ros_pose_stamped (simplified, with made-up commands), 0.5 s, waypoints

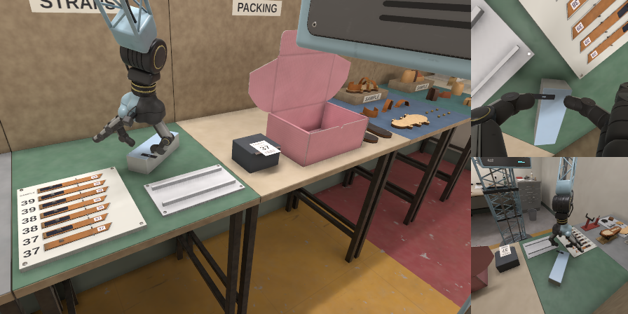R 741 133 93, 18 3 -98, 78 61 17, 47, tips 0 -36 158, 30 122 159, 0 34 160, -30 125 157. Base. Camera 13 442 496, 64 -60 -49, -66 -75 5
pose: {position: {x: 0.7410, y: 0.1327, z: 0.0933}, orientation: {x: 0.439, y: 0.894, z: 0.056, w: 0.076}}
gripper: {position: 0.0471}
thumb: {thumb_x: 0.0000, thumb_y: -0.0363, thumb_z: 0.1578}
index: {index_x: 0.0303, index_y: 0.1223, index_z: 0.1592}
middle: {middle_x: 0.0000, middle_y: 0.0341, middle_z: 0.1601}
ring: {ring_x: -0.0303, ring_y: 0.1248, ring_z: 0.1567}
base: {forward: 0.0000, left: 0.0000, turn_left: 0.000}

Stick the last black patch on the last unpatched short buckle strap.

pose: {position: {x: 0.7492, y: 0.1128, z: 0.0763}, orientation: {x: 0.488, y: 0.872, z: 0.015, w: 0.026}}
gripper: {position: 0.0470}
thumb: {thumb_x: 0.0000, thumb_y: -0.0361, thumb_z: 0.1581}
index: {index_x: 0.0303, index_y: 0.1252, index_z: 0.1564}
middle: {middle_x: 0.0000, middle_y: 0.0339, middle_z: 0.1602}
ring: {ring_x: -0.0303, ring_y: 0.1256, ring_z: 0.1564}
